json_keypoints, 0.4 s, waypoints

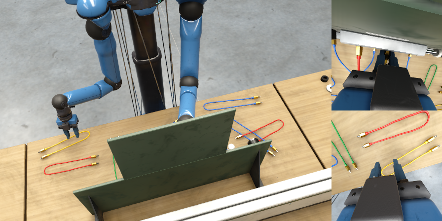R 297 -490 132, 26 -4 -97, -17 -99 0, 37. L 633 51 184, 38 0 -93, 0 -100 0, 15. Base. Camera 1207 -140 1473, -57 10 -82, 24 97 -6
{"right": {"points": [266.2, -485.2, 248.0, 301.8, -461.9, 132.2, 291.9, -518.5, 132.0]}, "left": {"points": [587.8, 51.3, 295.0, 633.0, 33.2, 183.9, 633.0, 68.7, 183.8]}, "base": [0.0, 0.0, 0.000]}

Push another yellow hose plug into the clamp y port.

{"right": {"points": [267.5, -485.2, 247.8, 302.9, -462.0, 131.9, 293.0, -518.6, 131.7]}, "left": {"points": [589.7, 51.2, 295.3, 634.8, 27.6, 184.1, 634.8, 74.1, 184.0]}}
